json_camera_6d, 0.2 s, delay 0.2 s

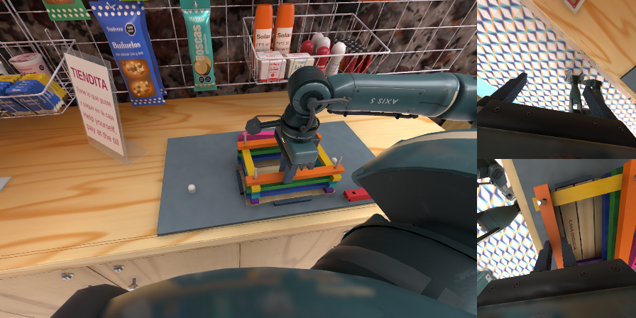R 111 34 483, -1 69 72, -16 -71 68, 19. L -566 88 106, 0 70 71, 83 -40 39, 110. Base. Head -34 46. Camera 474, 0 -70 -71
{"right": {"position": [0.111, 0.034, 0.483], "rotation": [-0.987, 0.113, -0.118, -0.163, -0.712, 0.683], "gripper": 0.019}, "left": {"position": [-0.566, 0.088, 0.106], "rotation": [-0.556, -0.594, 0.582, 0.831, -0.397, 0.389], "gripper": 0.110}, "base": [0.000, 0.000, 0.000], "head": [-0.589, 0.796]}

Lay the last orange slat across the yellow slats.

{"right": {"position": [0.111, 0.034, 0.483], "rotation": [-0.987, 0.113, -0.117, -0.163, -0.712, 0.683], "gripper": 0.034}, "left": {"position": [-0.566, 0.088, 0.106], "rotation": [-0.556, -0.594, 0.581, 0.831, -0.397, 0.389], "gripper": 0.110}, "base": [0.000, 0.000, 0.000], "head": [-0.589, 0.796]}
